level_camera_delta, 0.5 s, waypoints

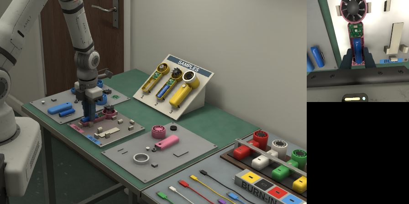R -213 899 1652, 1 100 0, 67 -1 -75, 26. Base. Camera 942, 1 45 89, 100 -2 0

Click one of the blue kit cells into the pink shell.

R500489499500500500500 B500500500
